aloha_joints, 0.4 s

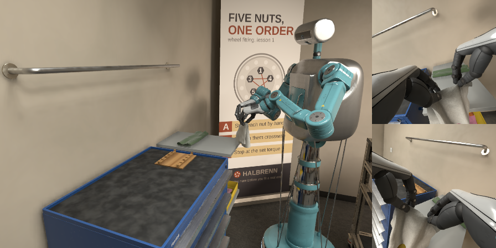R joints 23 12 -45 127 1 -83 58, 414 13 1112, 18 43 -89, 98 2 21, 0, tips 15 44 123, 21 54 126, 4 53 125. L joints 39 45 -59 136 15 -72 83, 412 84 1112, 19 -42 -89, -98 -2 -21, 0, tips 16 -41 123, 21 -55 125, 4 -54 125. Torso joints 469. Base. Camera 670 1410 1439, 5 -97 -24, -100 -5 -1
[0.673, 0.777, -1.024, 2.368, 0.255, -1.260, 1.452, 0.00, 0.016, -0.041, 0.123, 0.021, -0.055, 0.125, 0.004, -0.054, 0.125, 0.398, 0.201, -0.787, 2.212, 0.018, -1.442, 1.008, 0.00, 0.015, 0.044, 0.123, 0.021, 0.054, 0.126, 0.004, 0.053, 0.125, 0.469, 0.000, 0.000, 0.000]

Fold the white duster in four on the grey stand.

[0.674, 0.775, -1.025, 2.366, 0.255, -1.260, 1.451, 0.00, 0.016, -0.050, 0.120, 0.021, -0.047, 0.122, 0.004, -0.050, 0.124, 0.398, 0.204, -0.785, 2.212, 0.020, -1.441, 1.008, 0.00, 0.016, 0.053, 0.120, 0.021, 0.046, 0.122, 0.005, 0.051, 0.123, 0.469, -0.022, 0.090, -0.223]
